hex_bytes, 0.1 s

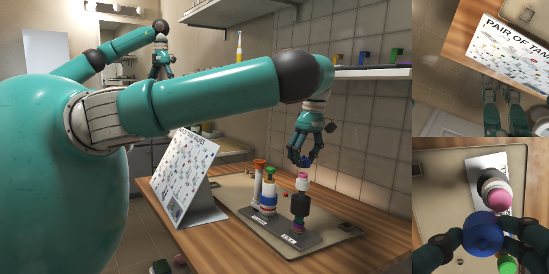R 294 220 738, -4 100 8, -91 0 -42, 32, tips 0 -24 145, 12 24 146, -12 25 146. L -185 22 1119, 0 100 0, 76 0 -66, 126, tips 0 75 145, 12 -74 147, -12 -74 147. Base. Camera 463, 0 21 98, 100 -1 0

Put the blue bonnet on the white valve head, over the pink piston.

83082E7FE800800800DE3800800800800800800800800800800800800800800800000800800800800800800800800800800800800
